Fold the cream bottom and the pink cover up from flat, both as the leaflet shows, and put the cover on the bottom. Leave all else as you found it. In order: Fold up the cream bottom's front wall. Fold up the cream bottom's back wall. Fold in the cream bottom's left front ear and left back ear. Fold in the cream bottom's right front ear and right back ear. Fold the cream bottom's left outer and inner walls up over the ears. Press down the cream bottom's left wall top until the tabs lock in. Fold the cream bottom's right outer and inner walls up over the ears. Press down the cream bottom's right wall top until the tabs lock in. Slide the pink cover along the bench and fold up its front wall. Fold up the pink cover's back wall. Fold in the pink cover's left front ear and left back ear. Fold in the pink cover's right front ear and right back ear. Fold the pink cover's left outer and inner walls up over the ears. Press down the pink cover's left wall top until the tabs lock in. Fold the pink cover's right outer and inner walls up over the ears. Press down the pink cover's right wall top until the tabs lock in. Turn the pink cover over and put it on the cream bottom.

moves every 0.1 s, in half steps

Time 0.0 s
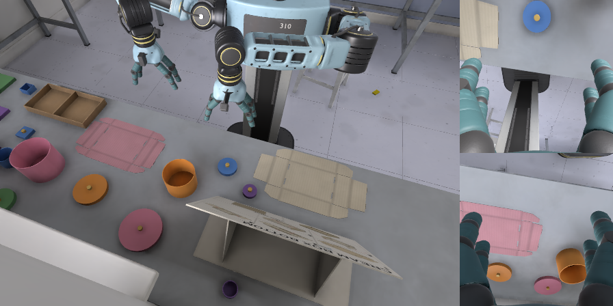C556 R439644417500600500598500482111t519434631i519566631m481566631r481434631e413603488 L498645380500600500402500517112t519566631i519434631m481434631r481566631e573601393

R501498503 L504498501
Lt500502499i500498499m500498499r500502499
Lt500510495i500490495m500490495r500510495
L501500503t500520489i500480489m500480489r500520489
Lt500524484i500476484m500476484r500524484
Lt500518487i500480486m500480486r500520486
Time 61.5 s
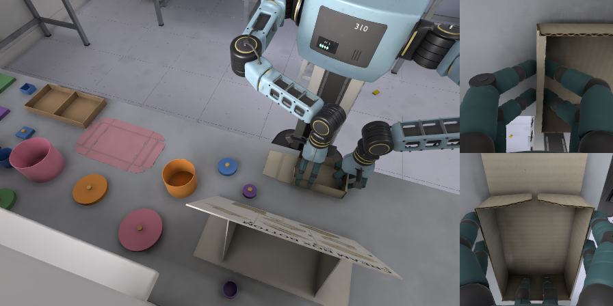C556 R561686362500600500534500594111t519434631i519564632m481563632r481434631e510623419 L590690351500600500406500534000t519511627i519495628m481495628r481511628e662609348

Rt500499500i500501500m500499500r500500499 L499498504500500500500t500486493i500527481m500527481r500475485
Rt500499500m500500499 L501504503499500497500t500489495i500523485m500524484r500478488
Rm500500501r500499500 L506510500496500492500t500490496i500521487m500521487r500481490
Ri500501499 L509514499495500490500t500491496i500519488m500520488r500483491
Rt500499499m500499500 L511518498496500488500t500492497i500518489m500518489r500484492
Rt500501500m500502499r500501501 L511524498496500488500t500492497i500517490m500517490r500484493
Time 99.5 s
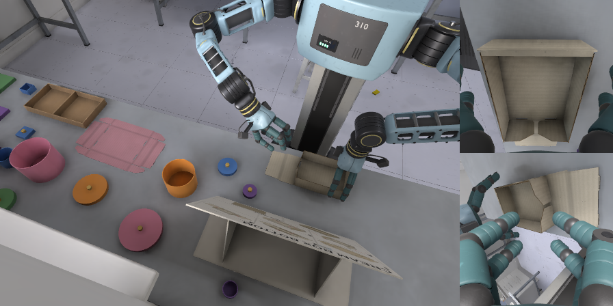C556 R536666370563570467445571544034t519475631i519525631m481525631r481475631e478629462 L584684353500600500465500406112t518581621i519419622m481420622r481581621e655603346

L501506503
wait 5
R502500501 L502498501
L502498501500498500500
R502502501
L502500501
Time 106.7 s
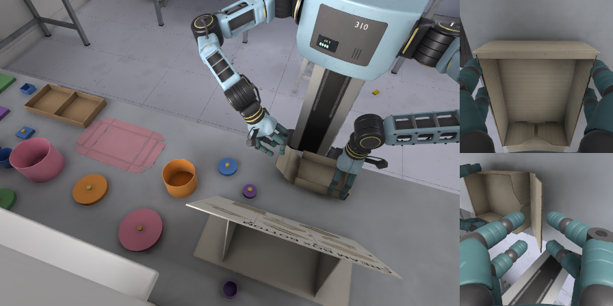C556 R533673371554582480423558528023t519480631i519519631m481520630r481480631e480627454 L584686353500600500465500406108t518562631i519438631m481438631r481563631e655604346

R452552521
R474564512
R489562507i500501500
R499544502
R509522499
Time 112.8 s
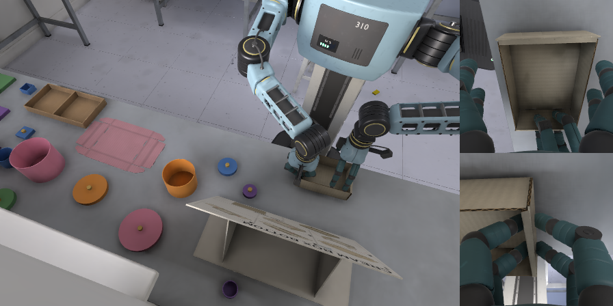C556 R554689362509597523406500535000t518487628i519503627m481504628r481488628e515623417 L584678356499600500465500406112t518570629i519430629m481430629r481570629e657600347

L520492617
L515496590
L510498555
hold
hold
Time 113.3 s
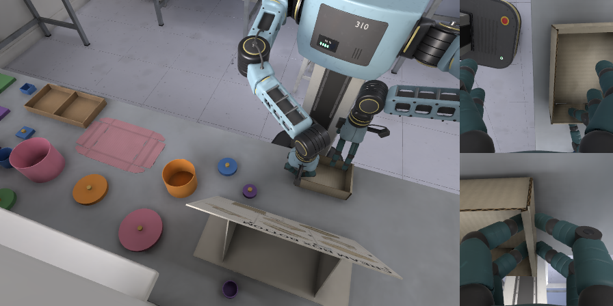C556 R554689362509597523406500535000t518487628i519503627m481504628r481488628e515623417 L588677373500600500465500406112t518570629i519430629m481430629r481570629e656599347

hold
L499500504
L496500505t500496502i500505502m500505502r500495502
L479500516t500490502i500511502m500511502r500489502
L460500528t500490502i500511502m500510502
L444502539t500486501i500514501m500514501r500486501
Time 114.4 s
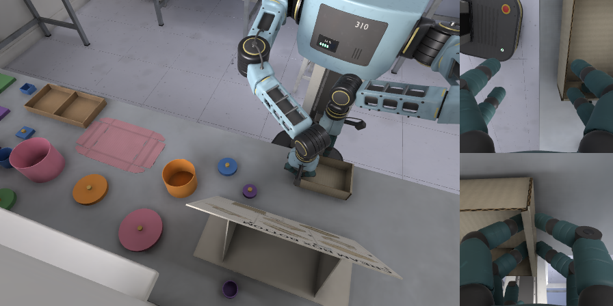C556 R554689362509597523406500535000t518487628i519503627m481504628r481488628e515623417 L573678381500600500465500406073t518544631i519455631m481455631r481545631e635599345

L460510499t500497500i500504500m500503500r500496500
L477512492t500498500i500502500m500503500r500497500
L489508494t500504500i500495500m500495500r500506500
Lr500504500
Lm500497500
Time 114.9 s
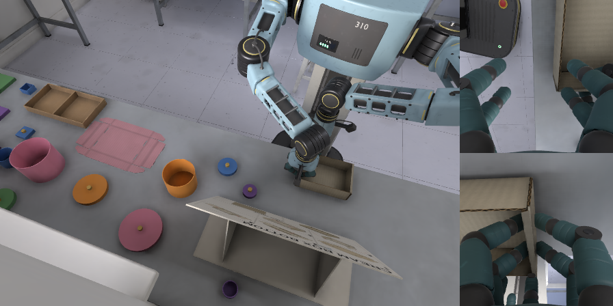C556 R554689362509597523406500535000t518487628i519503627m481504628r481488628e515623417 L567680380500600500465500406065t518541631i519460632m481461631r481539631e631600345

R499498502 Lr500503500
Lr500503500
Lr500503500
Rt500517491i500472479m500473480r500529482 Lr500503500
R499502502t500515493i500475482m500475483r500526485 L499506502
R499506504t500514494i500476484m500477485r500524486 L499512502
R501510504t500513494i500478485m500478485r500523487 L499516502
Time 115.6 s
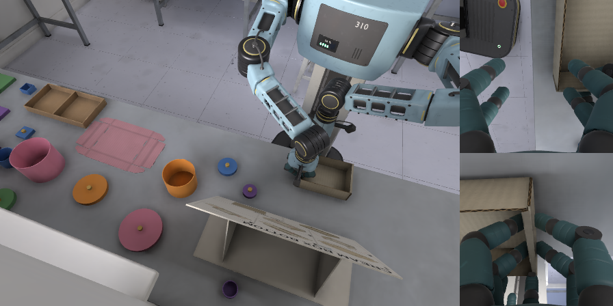C556 R554690361509597523406500535000t518487628i519503628m481505628r481488628e515623417 L567681380499600500465500406066t518541631i519459631m481459631r481541631e631601345

R501510504t500512495i500479486m500479486r500522488 L501516503
R501510503i500479487m500480487r500521489 L501520503r500502500e491504501
R501512503i500480487m500480488 L501522503
R501514503t500512495m500481488r500520489 L500522500
Ri500481488m500481489 L500520500
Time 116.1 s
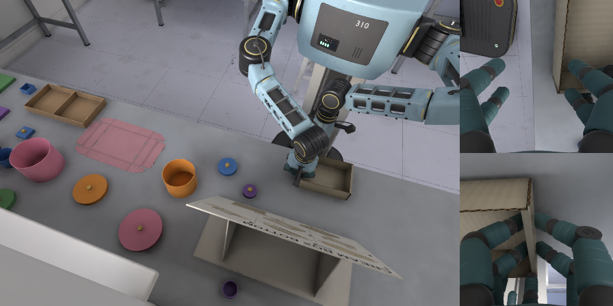C556 R554690362509597523406500535000t518486628i519503627m481504627r481488628e516623416 L567682380498600498465497406066t518541631i519459631m481459631r481542629e630600345

Rt500512495m500482489r500520490 L500520500504500495500r500500502
Ri500482489
Lr500500503
R501512503 L500516500
Lr500500504
hold
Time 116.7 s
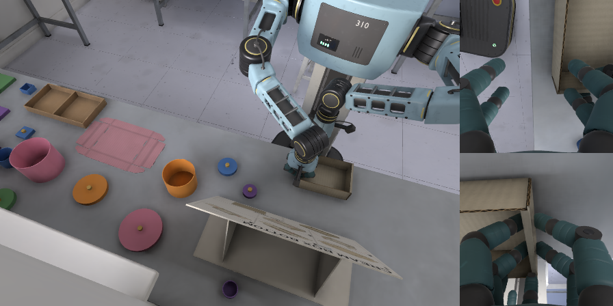C556 R554690362509597523406500535000t518486628i519503627m481504627r481488628e516623416 L567682380497600497465496406066t518541631i519459631m481459631r481541630e630600345

hold
Lr500500503
hold
Rm500483491
Rt500509496i500486492m500487493r500515493 L500518500
R501506503t500503499i500495498m500495498r500505498 L500508500
R499500502t500499500i500501500m500501500r500499500 L502498501
R499496502t500497500i500503500m500503500r500497500 L514486496
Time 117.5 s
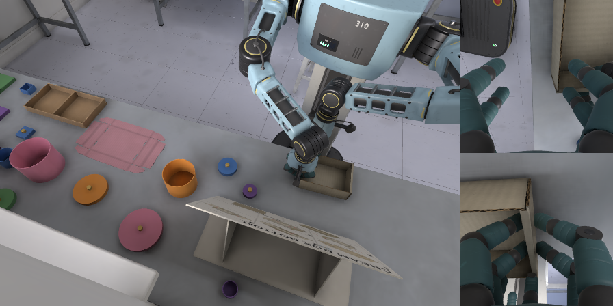C556 R554690362509597523406500535002t518485629i519504627m481506628r481487629e516623416 L567681380497600497465497406066t518541631i519459631m481459631r481541632e630600345

R499490502t500496500i500505500m500505500r500495500 L532476492
R497468503t500484501i500524502m500522502r500484501 L560464485
R495442507497502501500t500485502i500523503m500521503r500486502 L583456481r500500499
R493412513494510500500t500492502 L598454475r500500498
R492394516490520499500i500509501m500508501 L604454471501502498500
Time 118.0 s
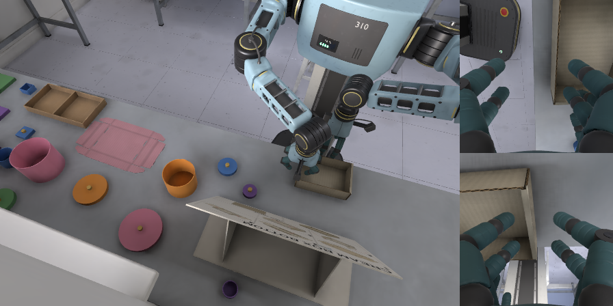C556 R553681362509597521407501537041t518470631i519527630m481527630r481472630e513620417 L580674376499600500465500406066t518541631i519459631m481459631r481541632e644598345

R495400521484538498500i500504501m500504501 L599454467501514498500
R499420527477554498500 L586454463499530497500
R505444534471566498500 L560460464499550497500
R509460535467572497500t500499500m500501500 L534468465499566497500e548500519
R511470536467572497500 L510476467499576497500e520494509
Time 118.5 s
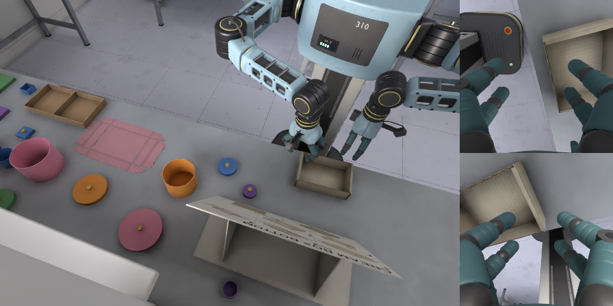C556 R553668366513599499427510567043t518470631i519530631m481530631r481471631e499613425 L593666369499600500442500419066t518541631i519459631m481459631r481541631e666598350

R513474534468574495500 L495480466499580497500e501492503
R516476533468574495500 L488482468500582500500e494496500
R516476533468574495500 L485482469500582500500e494494498
R516476533467574497500 L485482469500582500500
R516478533467574497500 L485482469498580499500
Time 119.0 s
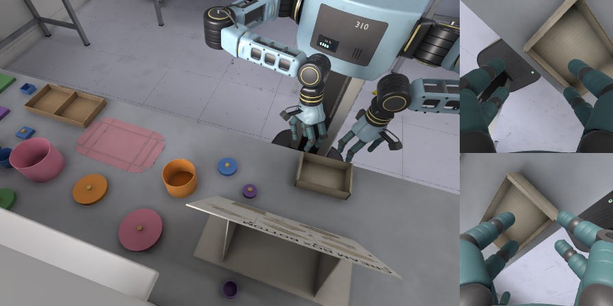C556 R556663372508596472467529590043t518470631i519530631m481530631r481471631e491610433 L591663362500600501408500460066t518541631i519459631m481459631r481541631e666597350

R516478533465574496500 L485482469498580499500
R516478533465574496500 L485484471498580499500
R518476532465574496500 L485484471499582502500
R518476532467572497500 L485484471499580502500
R516480527470564496500 L488484474500572500500
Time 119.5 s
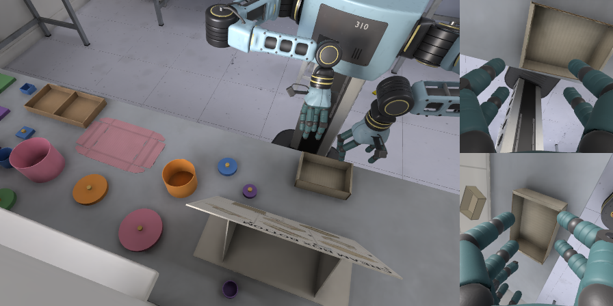C556 R559659377492588453507548587043t518470631i519530631m481530631r481471631e492607431 L588660357500600500400500507066t518541631i519459631m481459631r481541631e664597350

R513484524473554497500 L490486480500560500500e488492498
R509488516482536498500 L492492487500540500500
hold
hold
R499498504500504500500 L499498502
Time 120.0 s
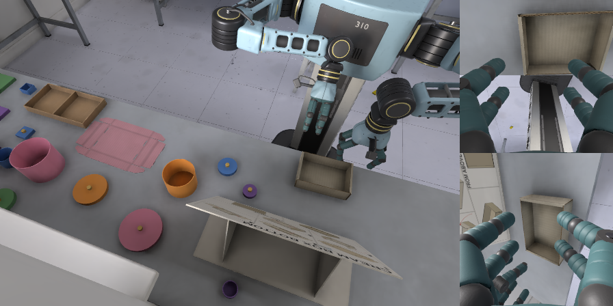C556 R560657379481582446528558577043t518470631i519530631m481530631r481471631e497607427 L587659354500600501406500534066t518541631i519459631m481459631r481541631e663596349

R499500502
hold
hold
hold
B501496500
B503490500
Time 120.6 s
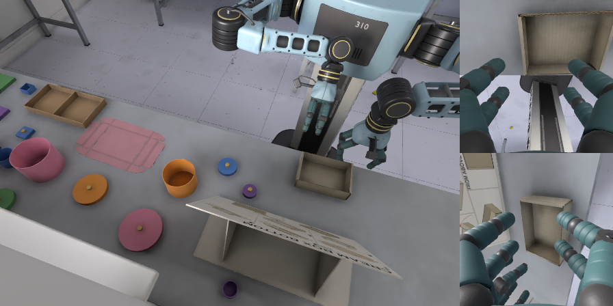C556 R560657379480582446528557577043t518470631i519530631m481530631r481471631e497607427 L587659354500600500406500534066t518541631i519459631m481459631r481541631e662596350

B505482500
B507474500
B509466500
B510459501
B512453501
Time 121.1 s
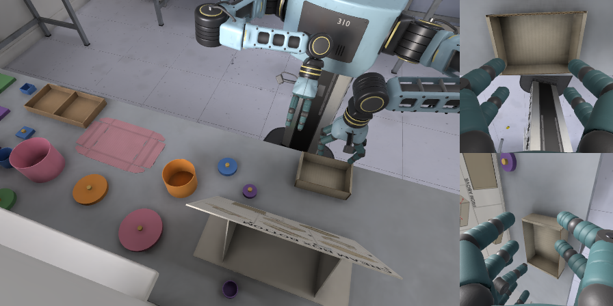C556 R545657384480582446528557577043t518470631i519530631m481530631r481471631e482607432 L572659359500600500406500534066t518541631i519459631m481459631r481541631e648596354

B514448501
B515443500
B516438500
B517434501
B518432501
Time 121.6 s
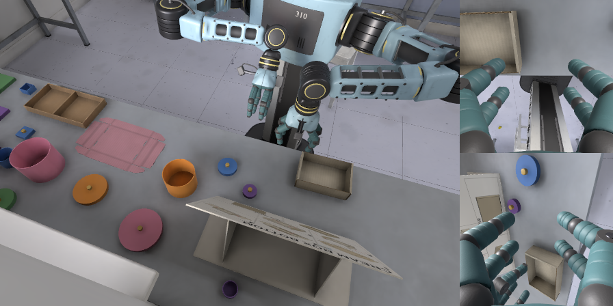C556 R516657394480582446528557577043t518470631i519530631m481530631r481471631e453607442 L543659369500600500406500534066t518541631i519459631m481459631r481541631e618596365

B518430501
B519428500
B519428501
B519429501
B518430501
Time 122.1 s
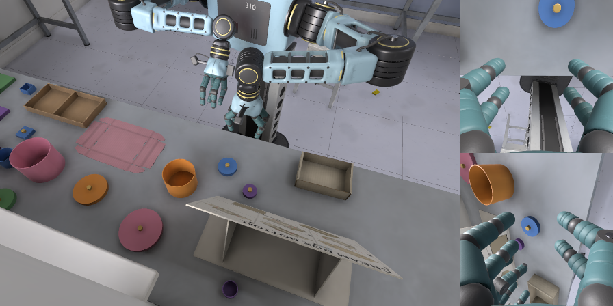C556 R480657407481582446528557577043t518470631i519530631m481530631r481471631e416607454 L507659382500600500406500533066t518541631i519459631m481459631r481541631e583596378

B517432500
B517435500
B516439501
B515444501
B513449501
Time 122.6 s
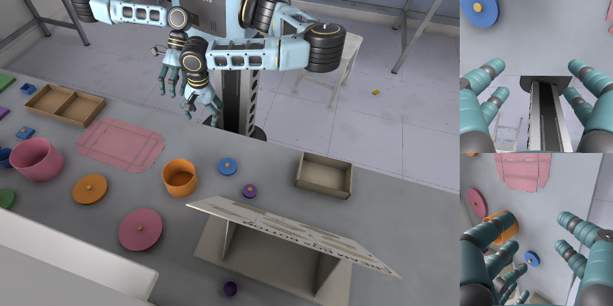C556 R447657418481582446528557577043t518470631i519530631m481530631r481471631e384607465 L474659393500600500406500533066t518541631i519459631m481459631r481541631e550596389

B512455500
B510461500
B508468500
B506475500
B505483500
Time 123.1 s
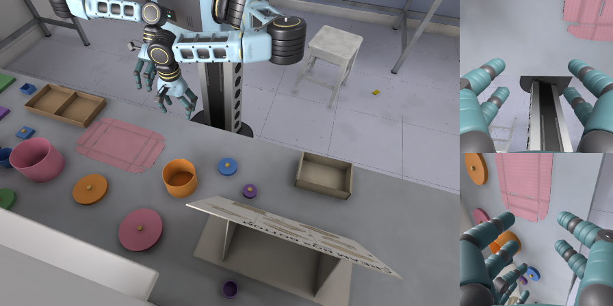C556 R428657425481582446528557577043t518470631i519530631m481530631r481471631e365607472 L455659400500600500406500533066t518541631i519459631m481459631r481541631e532596396

B503491500
hold
hold
hold
hold
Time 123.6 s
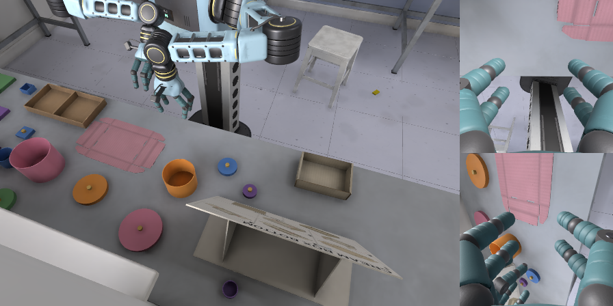C556 R427657425481582446528557577043t518470631i519530631m481530631r481471631e363607473 L454659400500600500406500533066t518541631i519459631m481459631r481541631e529596396

hold
R505518510 L474508495t500506500i500494500m500494500r500506500
R514536515 L450520484t500518500i500482500m500482500r500518500
R525562526 L418534473500502500500t500528497i500471497m500471497r500529497
R530580530 L394542464t500527494i500472494m500472494r500528494
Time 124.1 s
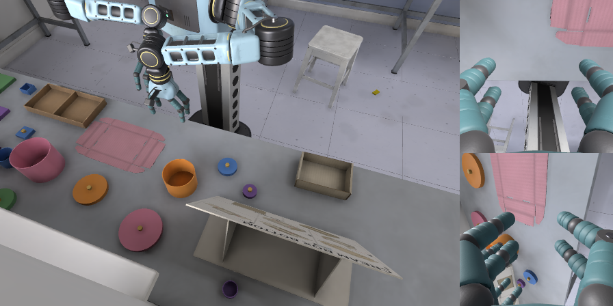C556 R428661427481582446528557577043t518470631i519530631m481530631r481471631e364609471 L448661398500600501406500533099t518559631i519444632m481444632r481557632e523596395

R531590532 L379548459
R529592532 L371552458497504501500t500507497
R522590527 L372556459
R518588521 L378560461
R512584515 L399570468
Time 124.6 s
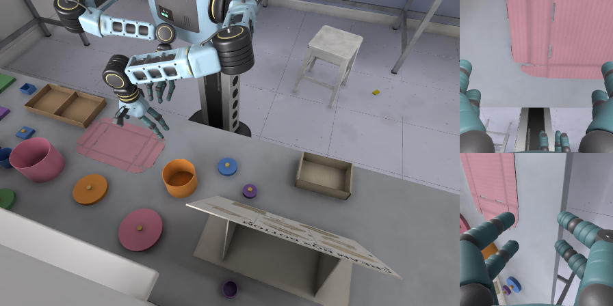C556 R433677431481582446528557577043t518470631i519530631m481530631r481471631e370618468 L427670390501600501406501535112t518575626i519426626m481426626r481575626e499600392

R506580508 L423580477e413540512
R504572506 L454580486e444536510
R503560503 L477570494e464534506
R501538503 L492548499
R501520503 L497526501
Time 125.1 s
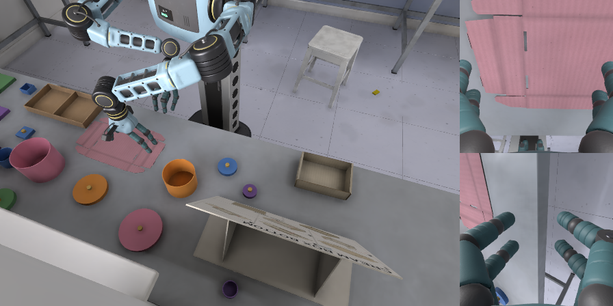C556 R434692432481582446528557577043t518470631i519530631m481530631r481471631e372625468 L414685386501600500406501535112t518575626i519425626m481425626r481575626e487607394

hold
hold
L501500503500502500500
hold
hold
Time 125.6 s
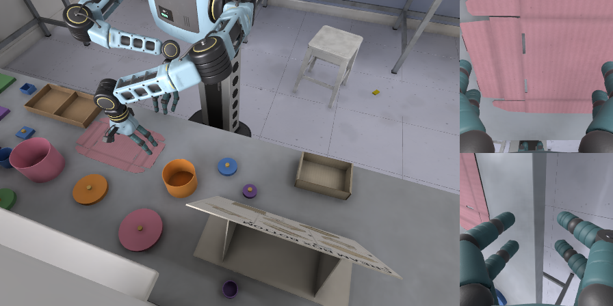C556 R434693432481582446528557577043t518470631i519530631m481530631r481471631e372626468 L414687386500600500407500536112t518575626i519425626m481425626r481575626e487608394

hold
hold
hold
hold
R502500501
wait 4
R500500500 L500516500
R498502499 L500530500
R497506497 L502540501
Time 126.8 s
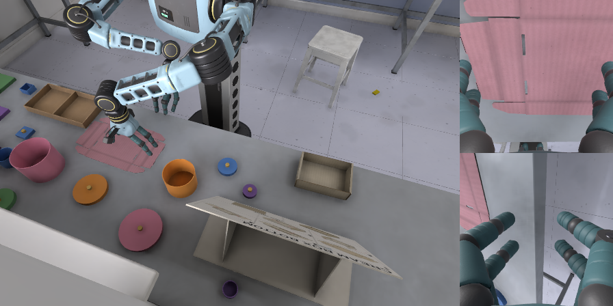C556 R434693432481582446528557577043t518470631i519530631m481530631r481471631e372626468 L414688386500600500407500536112t518575626i519425626m481425626r481575626e486609394

R498508495 L501540503
R498510493 L501534503
R498510493e501494498 L503528503
R498510493e501494498 L510518508
R498508495e500498500 L521508512
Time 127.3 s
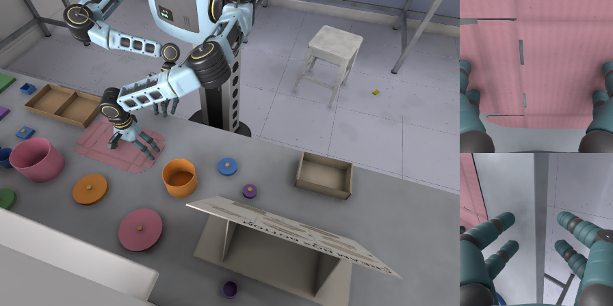C556 R434695430481582446528557577043t518470631i519530631m481530631r481471631e372626467 L415694386500600500407500536112t518575625i519425626m481425626r481576626e486612394

Re497500501 L544508524500498500500
L567506532
R500500500 L585506541r500499501
L595506544r500498501
L596506547501498498500t500499501
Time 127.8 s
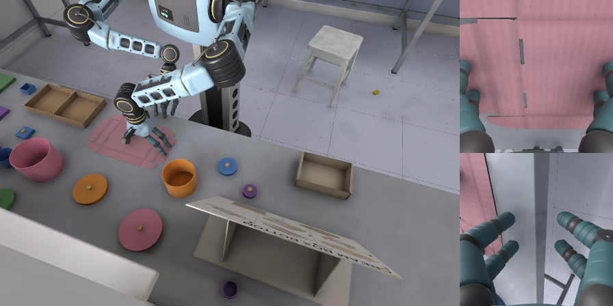C556 R433696430481582446528557577043t518470631i519530631m481530631r481471631e372626468 L424695391500600499406500535112t518576625i519425626m481425626r481576625e496609391

L596506547
L596506547
L596506547503498499500t500498501r500497501
L596506547
L593506548i500501500m500500501e581494510
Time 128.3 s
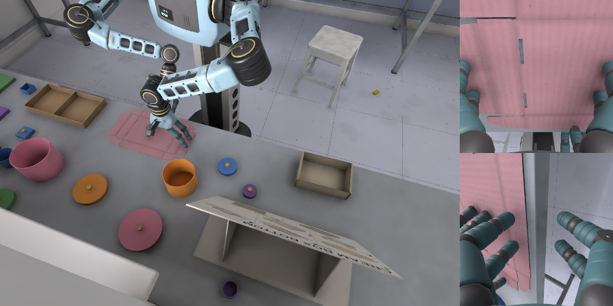C556 R433696430481582446528557577043t518470631i519530631m481530631r481471631e372626468 L443695400500600499406500534112t519575626i519424626m481425625r481576625e513608391

L581506541r500497502e566494511
L566506534
L543506524t500498501r500497502
Li500501501
L512506508m500501500
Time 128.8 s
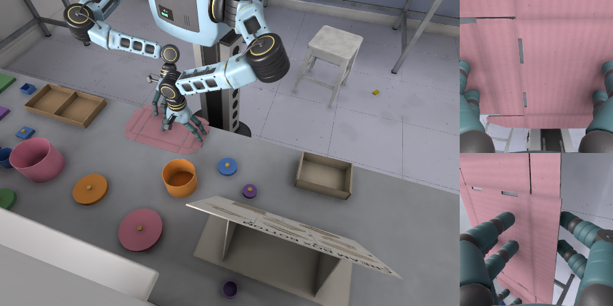C556 R433696430481582446528557577043t518470631i519530631m481530631r481471631e372625468 L455694405500600500406500534112t519575626i519424625m481424626r481575626e523607393

Li500502501
Li500502501
hold
Lm500501501
R500496500500498500500 L503512503r500496502
R499492497 L503518503i500502502
R498484499500496500500 L503520503
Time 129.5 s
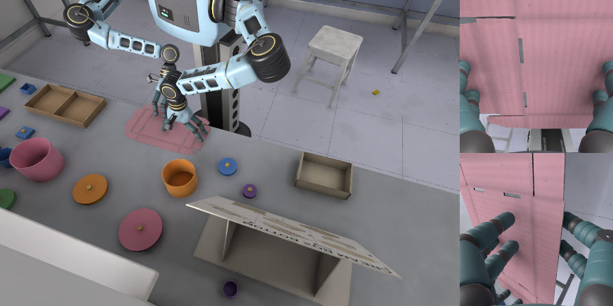C556 R433696430481582446527557577043t518470631i519530631m481530631r481471631e372625468 L455695405500600500406500534112t519575626i519424625m481424626r481575626e523607393

R498474499500498500500 Lm500502501
R499468497 Lt499497501
R498464493 Li500504502m500503501
R498464489
R496466488 Lm500504501
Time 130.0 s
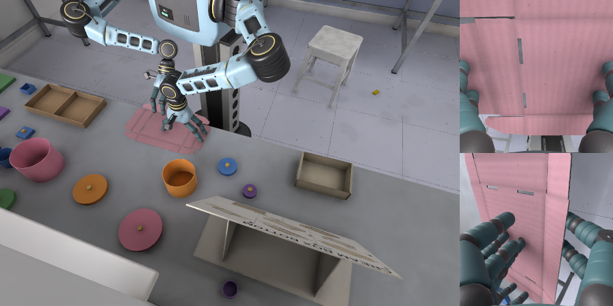C556 R433691429482582446526557578045t518470631i519532631m481532631r481471631e371622468 L455695405500600500406500534112t519575625i519424626m481424625r481575626e523607393

R495468483m500497500
R494472481 Lt500499500i500505502m500503501
R494478476i500495499m500495499 Lt500497502i500509504m500507504r500492504
R491484471i500494499m500493499 Lt500492503i500516506m500514506r500485506
R490490469i500493499 Lt500487505i500524508m500522508r500477508
